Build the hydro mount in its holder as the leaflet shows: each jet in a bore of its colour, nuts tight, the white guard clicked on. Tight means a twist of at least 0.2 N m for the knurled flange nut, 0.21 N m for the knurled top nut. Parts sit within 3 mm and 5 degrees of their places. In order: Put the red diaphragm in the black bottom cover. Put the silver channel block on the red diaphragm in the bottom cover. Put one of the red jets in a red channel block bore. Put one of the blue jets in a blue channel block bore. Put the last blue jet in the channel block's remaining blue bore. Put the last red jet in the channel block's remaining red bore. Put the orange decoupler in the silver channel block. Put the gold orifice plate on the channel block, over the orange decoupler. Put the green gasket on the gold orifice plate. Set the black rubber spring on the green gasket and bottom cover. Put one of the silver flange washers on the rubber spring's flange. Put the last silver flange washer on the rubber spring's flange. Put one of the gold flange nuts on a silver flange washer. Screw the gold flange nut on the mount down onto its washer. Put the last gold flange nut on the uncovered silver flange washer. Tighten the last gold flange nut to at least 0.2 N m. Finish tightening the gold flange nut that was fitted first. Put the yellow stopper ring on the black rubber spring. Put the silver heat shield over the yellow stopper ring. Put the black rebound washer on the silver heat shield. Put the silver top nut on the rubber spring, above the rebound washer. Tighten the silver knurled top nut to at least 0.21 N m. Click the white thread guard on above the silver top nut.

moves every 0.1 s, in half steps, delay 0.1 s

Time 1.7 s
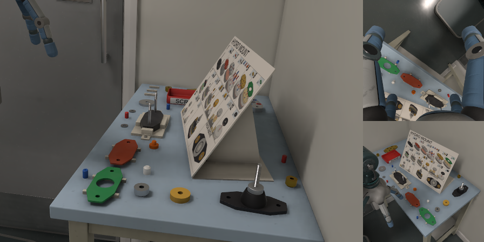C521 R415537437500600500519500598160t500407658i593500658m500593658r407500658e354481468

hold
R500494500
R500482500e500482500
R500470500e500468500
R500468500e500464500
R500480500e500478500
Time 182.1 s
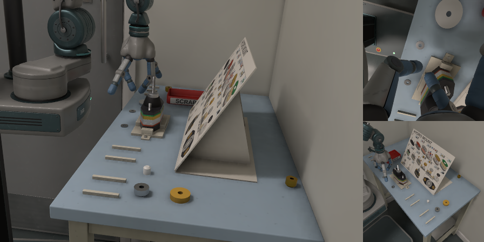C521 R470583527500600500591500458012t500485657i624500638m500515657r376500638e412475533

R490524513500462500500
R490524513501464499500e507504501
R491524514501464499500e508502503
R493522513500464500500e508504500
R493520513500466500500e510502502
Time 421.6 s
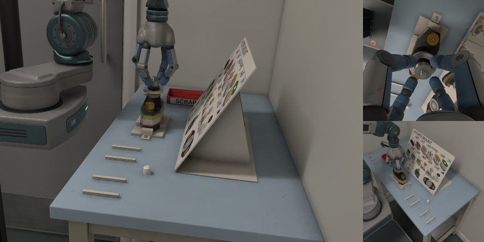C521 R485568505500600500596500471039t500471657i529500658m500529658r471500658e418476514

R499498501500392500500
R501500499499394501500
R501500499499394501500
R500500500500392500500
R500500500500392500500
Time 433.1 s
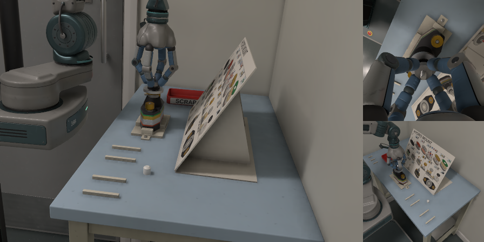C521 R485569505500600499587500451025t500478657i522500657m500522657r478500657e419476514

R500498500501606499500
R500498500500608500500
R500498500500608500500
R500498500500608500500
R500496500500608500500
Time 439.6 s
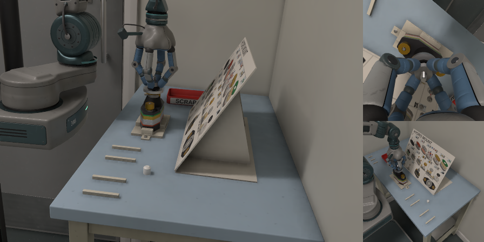C521 R485570505500600500547500588023t500479657i521500657m500521657r479500657e419476513

R500498500500610500500
R501498499500612500500
R501498499500612500500
R501498499500610500500
R501498499500610500500
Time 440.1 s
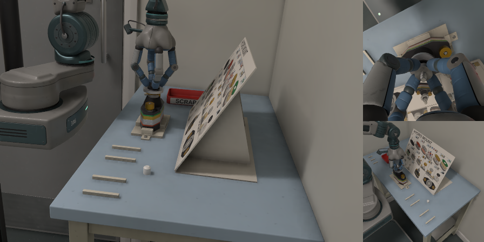C521 R485570505500600499600500508023t500479657i521500657m500521657r479500657e419476514

R501498499500612500500
R501498499500612500500
R501498499500610500500
R500498500501610499500
R499498499501612499500
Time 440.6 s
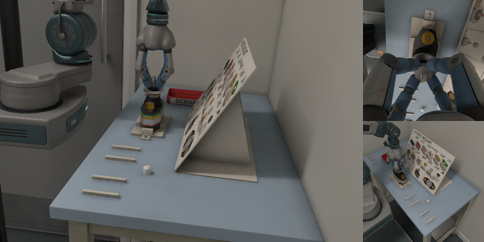C521 R485570505500600500560500420023t500479657i521500657m500521657r479500657e420476514

R499498499500612500500
R501498499500612500500
R500498500500612500500
R499498499500612500500
R499498499500612500500
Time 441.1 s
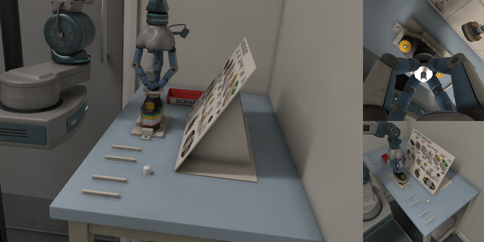C521 R485570505500600500465500406023t500479657i521500657m500521657r479500657e420476515

R499498499500612500500
R499498499500614500500
R499498499500616500500
R500498500500610500500
R499498499500574500500
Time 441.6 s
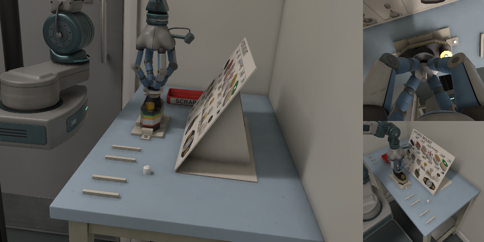C521 R485570505500600500405500467025t500479657i522500657m500523658r478500657e420476515

R499498499500532500500t500518491i470501482m500467480r529501482
R499498499
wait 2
Rt500509496i485501493m500483492r515501493
Rt500501500i501500500m500501500r501500500
Rt500498500i502500500m500502500r498500500
Rt500496500i504500500m500504500r496500500
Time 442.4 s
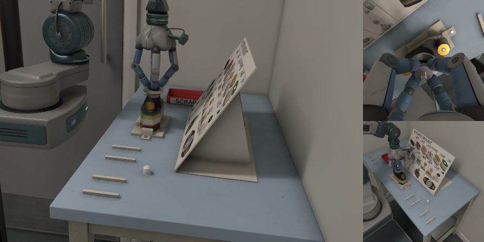C521 R485570505500600500401500490026t500478657i523500657m500523658r477500658e420475515

Rt500494499i506500499m500506499r494500499
Rt500494500i505500500r494500500
Rt500496500m500503500r496500500
Rr499500500
hold
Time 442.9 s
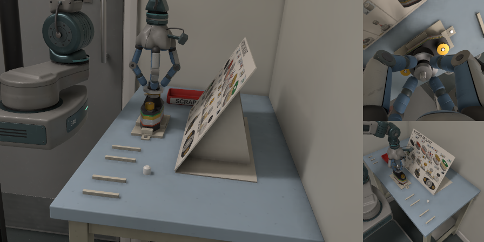C521 R485570505500600500400500490039t500471657i529500657m500529658r471500658e420475515

hold
R500496500
R500492500500492500500
R500494500500454500500
R500498500500414500500
R500500500500392500500
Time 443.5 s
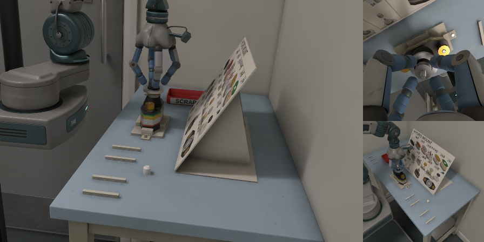C521 R485569505500600500409500460039t500471657i529500657m500529658r471500658e419476515

R500500500500388500500e501500504
R500500500500388500500
R500500500500396500500
R501500499500434500500
R501500499500474500500
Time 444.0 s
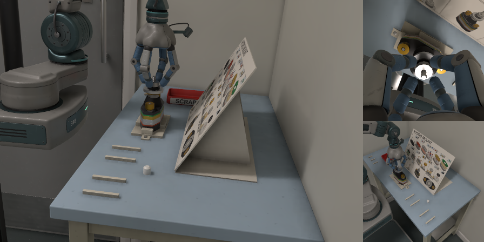C521 R485569505500600500471500404039t500471657i529500657m500529658r471500658e419476515

hold
hold
hold
R500504500t500504500i496500500m500495500r505500500
R500508500
Rt500504500i495500500m500495500r505500500
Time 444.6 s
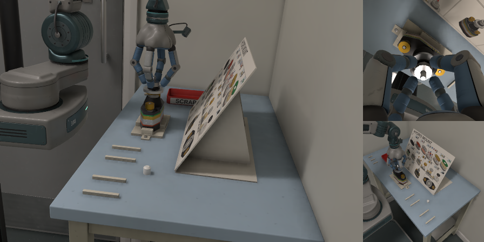C521 R485570505500600500476500403033t500474657i526500657m500526658r474500658e420476515

R499502499500508500500t500504500i495500500m500495500r505500500
R499502499500546500500t500504500i495500500m500495500r501500500
R500502500500586500500t500499500i499500500m500499499r501500499
R500500500500608500500t500507496i488500494m500488494r512500494
R500500500500612500500t500514493i478500488m500478488r524500488
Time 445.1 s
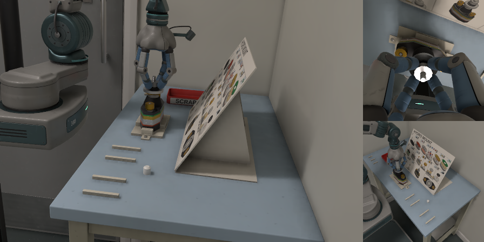C521 R485570505500600500439500421029t500476657i523500658m500523658r476500658e420476515

R500500500500612500500t500518491i472500483m500471483r530500483
R500498500500604500500
R501498501499570499500
Ri473500484m500473484
hold
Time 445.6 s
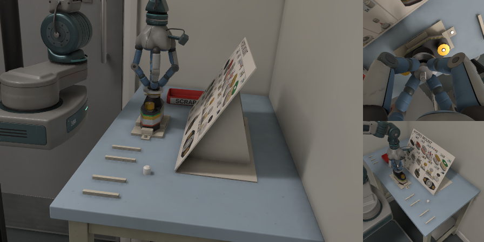C521 R485570505500600500401500489024t500478656i521500657m500521657r479500657e420476515

hold
Rt500508496i486500493m500486493r515500493
Rt500499500i499500500m500499500r499500500
Rt500498500i502500500m500502500r498500500
R500500500t500496500i504500500m500504500r496500500
hold
Rt500499500
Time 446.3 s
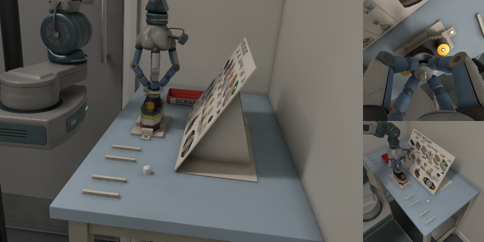C521 R485570505500600500401500490032t500474656i525500657m500525657r474500657e419476515

Rt500499500i502500500m500503500r498500500
Rt500498501i503500500r497500500
Rm500503500
Rt500498501
Ri501500501
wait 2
R500500500500458500500
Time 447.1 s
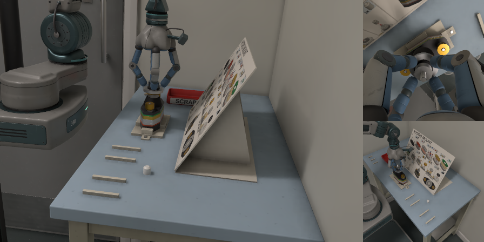C521 R485570505500600500401500490038t500472657i529500658m500529657r471500657e419476515

R500500500500414500500
R501500499501394501500
R501498499501400501500t500504500i494500499m500496500r504500500
R500498500500436500500
R499498501500474500500t500504500
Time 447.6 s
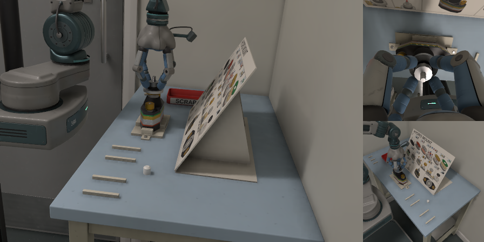C521 R485570505500600500435500424033t500474657i525500657m500526657r474500657e420476515

R499500499t500504500i496500500m500496500r504500500
R501502499500506500500t500504500i501500500m500496500r504500500
R500502500500530500500t500504500r504500500
R500500500500556500500t500501500i499500500m500499500r501500500
R499500499500570500500t500508496i486500494m500487494r512500494
